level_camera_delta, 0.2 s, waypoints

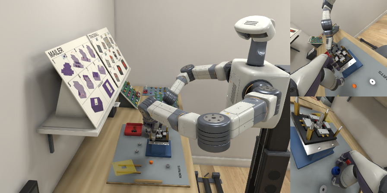R 67 697 1235, 0 100 0, -90 0 -43, 43, tips 15 18 125, 23 76 126, 6 76 125, -10 40 66, -22 39 60. L 56 582 996, 2 100 1, -13 1 -99, 13, tips 15 -27 124, 15 -67 125, 7 -43 74, -10 -40 66, -21 -39 60. Base. Camera 1579, 1 36 93, 100 -2 0

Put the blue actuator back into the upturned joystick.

R500500500500500500501t500500500i500499500m500500500r500500500l500500499 L496513491500473501499t500500500i500500500m500500500r500500500l501500499
